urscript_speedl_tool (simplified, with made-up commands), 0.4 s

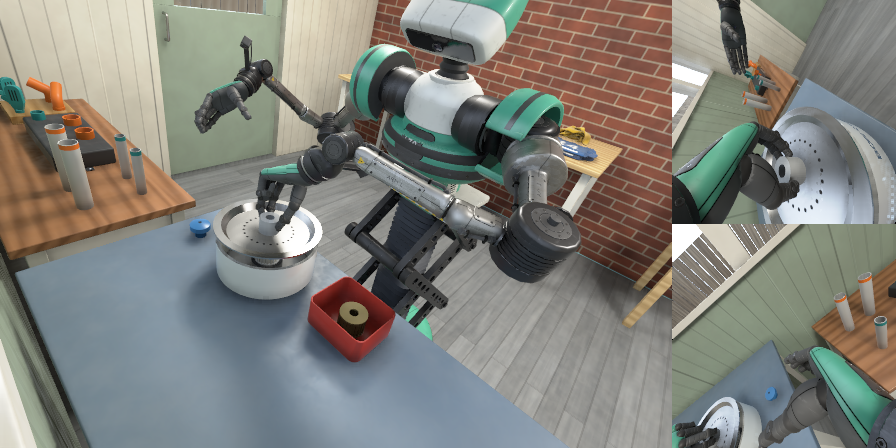R -231 316 873, 28 38 -88, -95 23 -20, 96, tips 15 -12 123, 21 106 124, 4 106 125, -13 107 122, -28 104 102. L -64 407 601, -29 92 -27, 65 -1 -76, 32, tips 15 -19 124, 25 -64 125, 6 -68 125, -10 -43 56, -22 -42 51. Camera 533, 9 55 83, 99 -16 0

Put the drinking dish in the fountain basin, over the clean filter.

right: speedl(in_tool([0.000, 0.000, 0.000, 0.00, 0.00, 0.00]), a=5)
right: rq_move(0)
right: set_thumb([0.000, 0.000, 0.000])
right: set_index([0.000, 0.000, 0.000])
right: set_middle([0.000, 0.000, 0.000])
right: set_ring([0.000, 0.000, 0.000])
right: set_little([0.000, 0.000, 0.000])
left: speedl(in_tool([0.020, -0.001, 0.048, 0.00, 0.00, 0.00]), a=5)
left: rq_move(209)
left: set_thumb([0.000, 0.000, 0.000])
left: set_index([0.000, 0.000, 0.000])
left: set_middle([0.000, 0.000, 0.000])
left: set_ring([0.000, 0.000, 0.000])
left: set_little([0.000, 0.000, 0.000])
